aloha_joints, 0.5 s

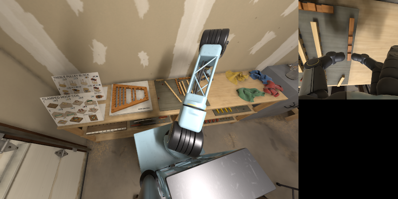R joints 36 59 -16 78 15 42 42, 615 -593 88, -1 -9 -100, -11 -99 9, 16, tips 0 -21 158, 30 122 159, 0 19 160, -30 124 157. Torso joints 652. Base. Head -16 57. Camera 7 183 930, 52 -15 -84, -27 -96 0
[0.621, 1.022, -0.285, 1.370, 0.261, 0.729, 0.727, 0.11, 0.000, -0.021, 0.158, 0.030, 0.122, 0.159, 0.000, 0.019, 0.160, -0.030, 0.124, 0.157, 0.652, 0.000, 0.000, 0.000, -0.278, 1.001]

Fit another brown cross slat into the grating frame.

[0.648, 1.084, -0.265, 1.330, 0.249, 0.689, 0.730, 0.10, 0.000, -0.020, 0.158, 0.030, 0.126, 0.156, 0.000, 0.018, 0.160, -0.030, 0.124, 0.157, 0.651, 0.000, 0.000, 0.000, -0.278, 1.001]
